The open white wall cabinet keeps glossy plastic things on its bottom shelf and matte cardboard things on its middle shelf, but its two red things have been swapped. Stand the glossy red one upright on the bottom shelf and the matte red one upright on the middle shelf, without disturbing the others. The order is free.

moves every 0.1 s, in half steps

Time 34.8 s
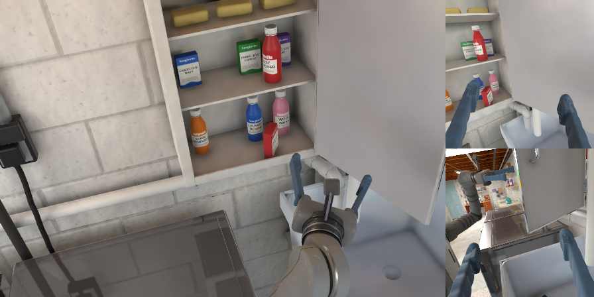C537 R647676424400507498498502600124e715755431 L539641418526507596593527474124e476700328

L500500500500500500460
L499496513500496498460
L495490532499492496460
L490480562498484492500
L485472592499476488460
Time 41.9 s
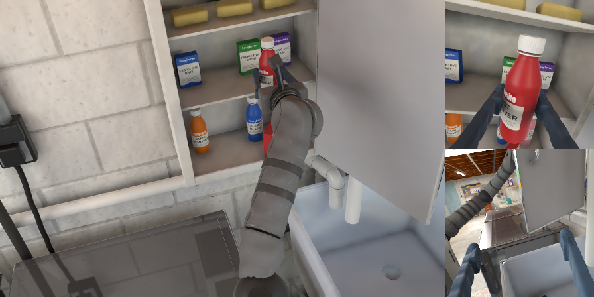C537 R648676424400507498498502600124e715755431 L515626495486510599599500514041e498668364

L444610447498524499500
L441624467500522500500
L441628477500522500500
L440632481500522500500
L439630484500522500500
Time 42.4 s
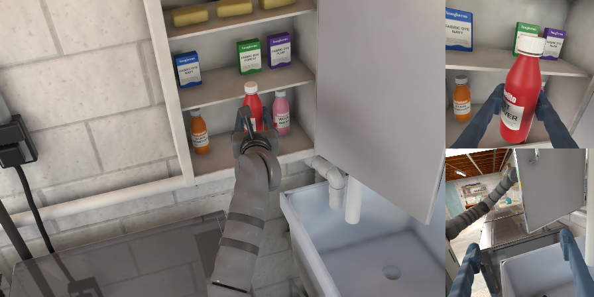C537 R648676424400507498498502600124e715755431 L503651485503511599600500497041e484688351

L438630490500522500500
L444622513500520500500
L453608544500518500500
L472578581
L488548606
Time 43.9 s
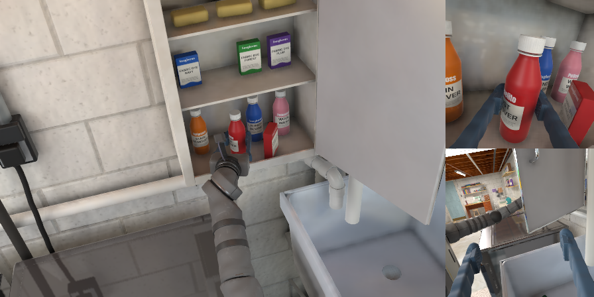C537 R647676424400507498498502600124e715755431 L493686514517510598598500483041e499704373

hold
L500504502500500500536
hold
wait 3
L500500500
hold
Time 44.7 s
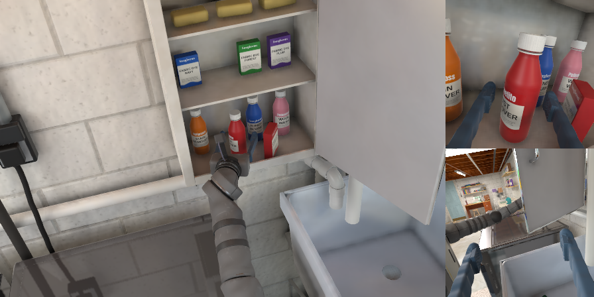C537 R648676424400507498498502600124e715755431 L493686515517510598598500483077e499705373

hold
L498498490
L496498472
L492494447
L492492422500502500500
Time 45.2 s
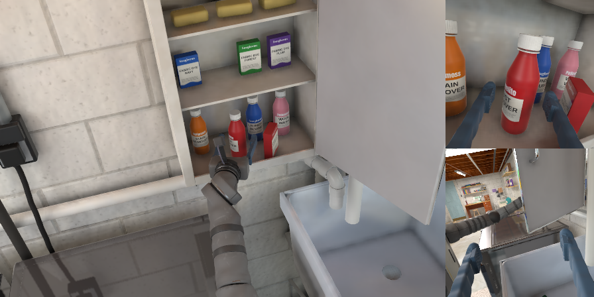C537 R647676424400507498498502600124e715755431 L492686509517510598599500483077e496705369

L507490408498508500478
L540492408494516501500
L572494430492524502500
L598500461490528502500
L597504494490528502500
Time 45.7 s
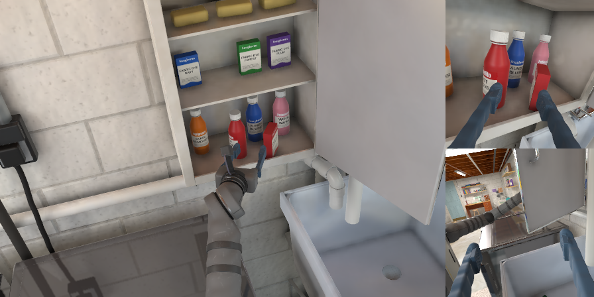C537 R647676424400507498498502600124e715755431 L503685495528515595596500471055e486707356

L580504516492520502500
L553504525496512501500
L529502518498506500500
hold
hold
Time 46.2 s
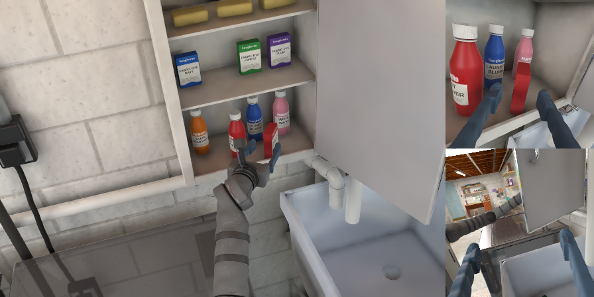C537 R647676424400507498498502600124e715755431 L512685498535517592593500465055e490705361

hold
hold
L506504515
L514506532500502500500
L522510548
L523512556
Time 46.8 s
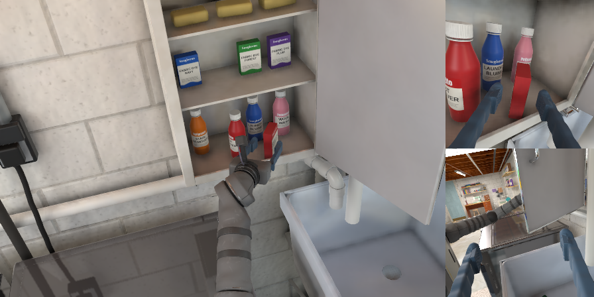C537 R647676424400507498498502600124e715755431 L513686503536517592593500464055e492705365

L521510553
L516508543
L511504528
hold
hold
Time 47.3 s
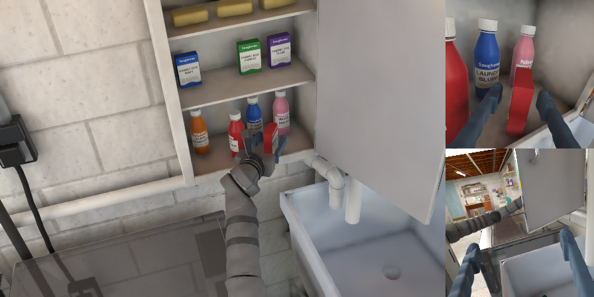C537 R647676424400507498498502600124e715755431 L517688511536517592593500463055e498704372

L500500500500500500460
L500500500500500500460
L500500500500500500460
L500500500500500500460
L500500500500500500473
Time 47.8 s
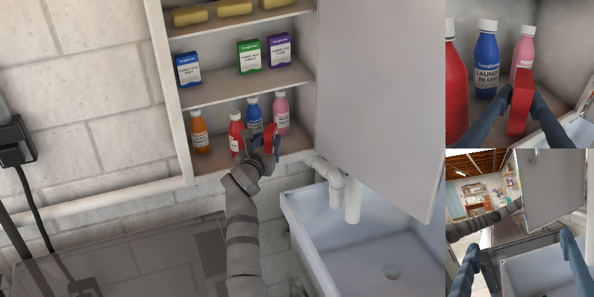C537 R647676424400507498498502600124e715755431 L517688511536517592593500463023e498704372

hold
L500498500
L500484500
L500468500
L500456500
L500456500
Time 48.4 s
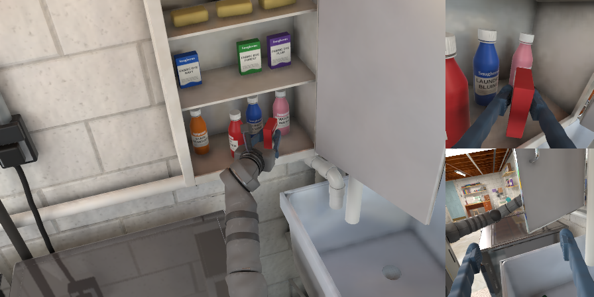C537 R647676424400507498498502600124e715755431 L517683511536517592593500463023e499702373

L500468500
L500482500
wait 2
L500498500
hold
L498496490500496500500
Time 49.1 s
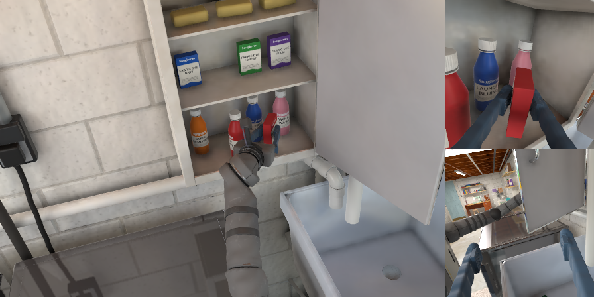C537 R647676424400507498498502600124e715755431 L517680511536517592593500463023e499699374

L496490474500492500500
L490480449500484500500
L488466423500476500500
L488448406500468500500
L493430401500464500500
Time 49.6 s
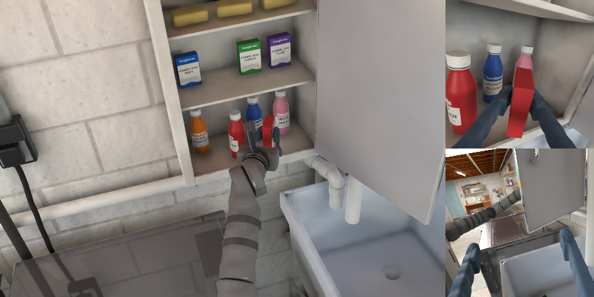C537 R647676424400507498498502600124e715755431 L515675500524517596597501476023e490696361

L498412412500462498500
L502394432500462498500
L508380455500462498500
L513370476500466500500
L521366491500468500500
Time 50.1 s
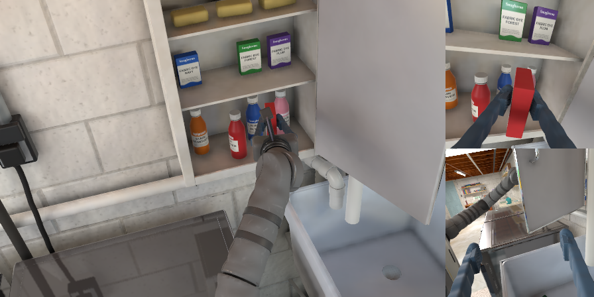C537 R647676423400507498498502600124e715755431 L516654487499517598600500501023e487680354

L520366499500470500500
L520372514500472500500
L514380534500474500500
L506406560500478500500
L493440586502484501500
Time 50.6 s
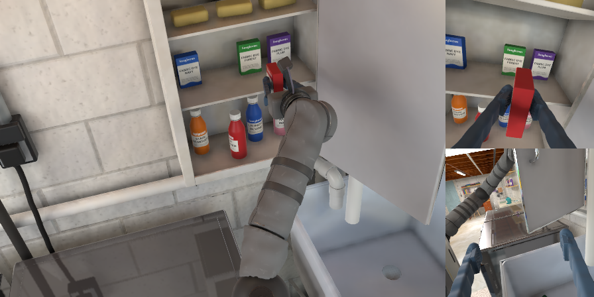C537 R647676424400507498498502600124e715755431 L519628491481518596598500519023e502660364

L482476605502490501500
L474500615
L475514611
L477524594
L483530568
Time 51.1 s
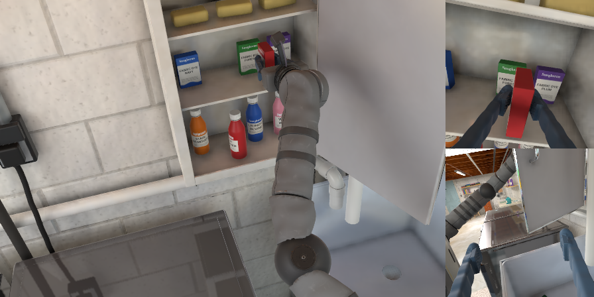C537 R647676424400507498498502600124e715755431 L515626512477518596597500523023e522659380

L489532540
L494526520
hold
L499508502
hold
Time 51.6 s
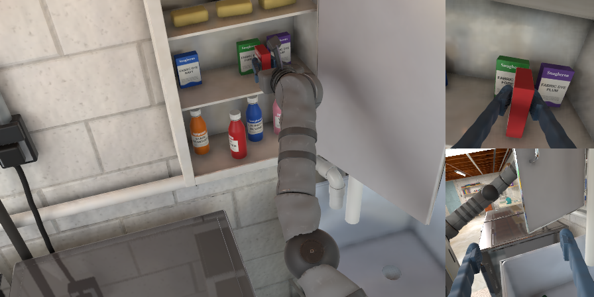C537 R648676424400507498498502600124e715755431 L513631517477517596597500524023e525661383

hold
hold
L500502500500500500533
hold
hold
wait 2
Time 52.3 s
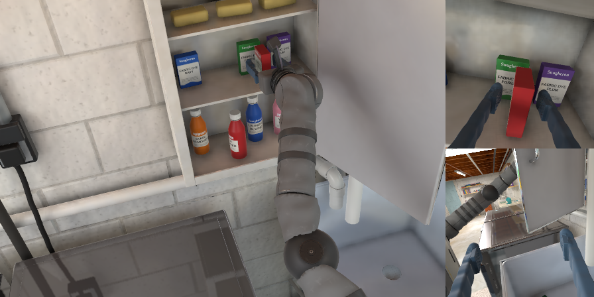C537 R647676424400507498498502600124e715755431 L513631517477517596597500524056e524661383

L500500500
L502498489
L507494470
L514488437496500499532
L521480407491500498500
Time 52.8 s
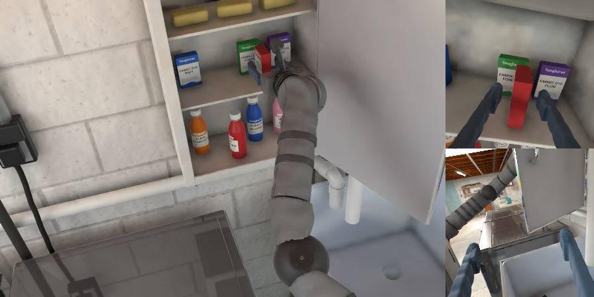C537 R647676424400507498498502600124e715755431 L515630512476518596597500524056e519661380

L527478387482500494500
L527476381470500493500
L528474384458500489500
L529474388454500488500
L528476399456500490500
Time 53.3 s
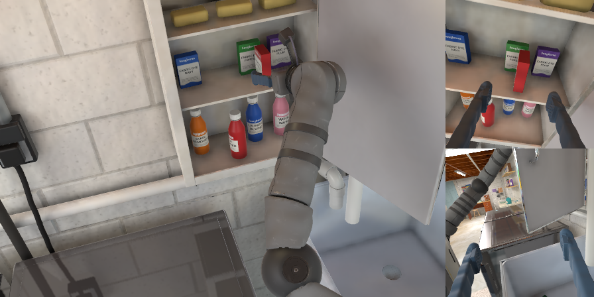C537 R648676424400507498498502600124e715755431 L520625488478539589597500524088e514649367

L524480416463500490500
L517486441474500494500
L511492467485500495500
hold
hold
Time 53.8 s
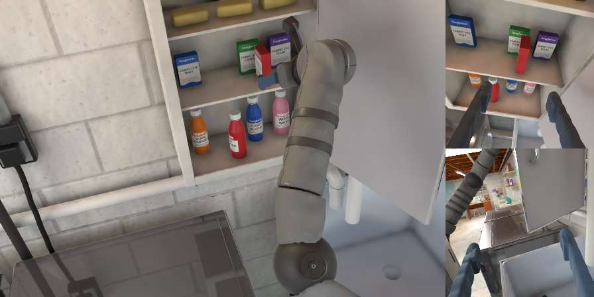C537 R647676424400507498498502600124e715755431 L523622479480553583597500524088e518641363

hold
hold
hold
hold
hold
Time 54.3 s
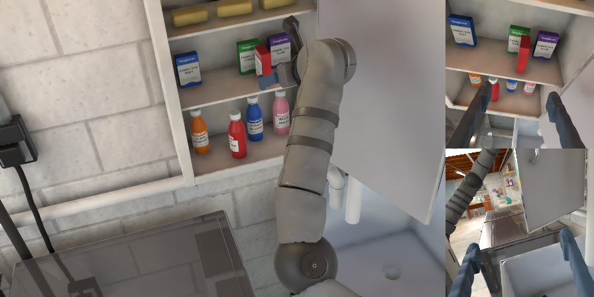C537 R647676424400507498498502600124e715755431 L523622479479553582597500524088e519641363

hold
hold
hold
hold
hold
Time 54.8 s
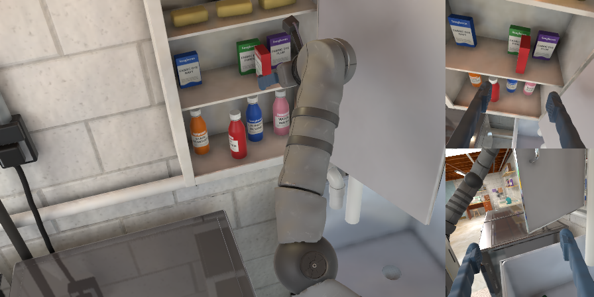C537 R647676424400507498498502600124e715755431 L523622479479553582597500524088e519641363

done
